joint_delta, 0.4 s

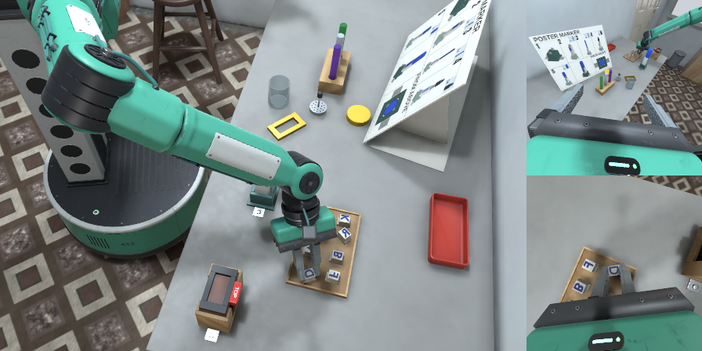R joints -34 116 -4 93 -102 52 103, 502 -727 34, 10 -48 -87, -98 -20 0, 20. L joints 63 36 -26 113 -83 78 -12, 551 97 365, 22 -87 -45, -97 -23 -4, 110. Torso joints 547. Base. Camera 361 -1108 931, 7 56 -83, 99 -11 1

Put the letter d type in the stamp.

R620517434528542547476489 B500500500
